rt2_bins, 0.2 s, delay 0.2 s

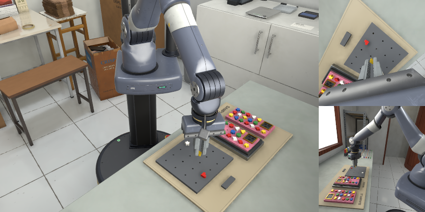R 561 167 891, 1 0 -100, 7 -100 0, 12. Base. Camera 1116 5 1470, -80 6 -59, 8 100 -1

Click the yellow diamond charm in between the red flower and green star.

0 107 150 128 128 127 156 236 128 128 128
